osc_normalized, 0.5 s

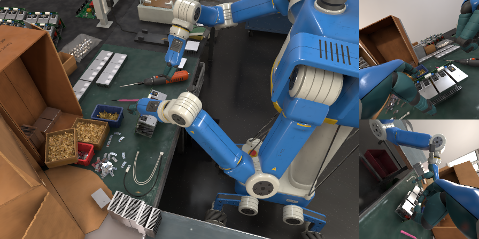R 489 77 906, 28 7 -96, -2 100 7, 2, tips 18 35 107, 18 60 108, 7 43 74. L 518 221 859, 20 -35 -91, -98 2 -22, 91, tips 16 6 125, 21 -100 126, 4 -99 126. Base. Camera 260 798 1580, 17 -62 -77, -97 -24 -2

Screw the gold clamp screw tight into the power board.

[0.000, 0.000, 0.000, 0.000, 0.000, 0.000, 0.96, 0.000, 0.000, 0.000, 0.000, 0.000, 0.000, 0.000, 0.000, 0.000, -0.185, 0.082, 0.229, 0.000, 0.000, 0.000, -0.89, 0.000, 0.000, 0.000, 0.000, 0.000, 0.000, 0.000, 0.000, 0.000, 0.000, 0.000, 0.000]
